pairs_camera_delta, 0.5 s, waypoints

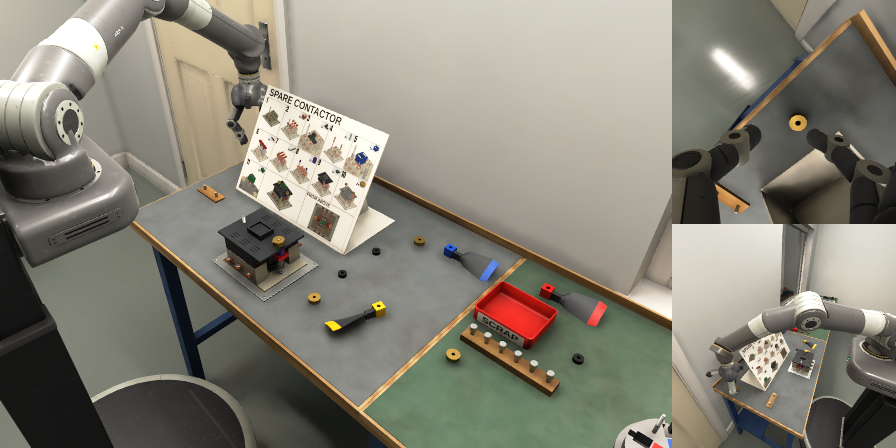R -238 -257 1600, 1 80 59, 100 1 -3, 50, tips 0 -38 176, 30 124 157, 0 36 178, -30 125 157. Base. Camera 831, -1 -80 -60

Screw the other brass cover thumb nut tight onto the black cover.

position x=+24 y=+25 z=+7 rotation rx=+0.6 ry=-2.9 rz=-2.5 grip=+1 thumb thumb_x=+0 thumb_y=-1 thumb_z=+0 index index_x=+0 index_y=+0 index_z=+0 middle middle_x=+0 middle_y=+0 middle_z=+0 ring ring_x=+0 ring_y=+1 ring_z=+0 | base forward=+0 left=+0 turn_left=+0.0
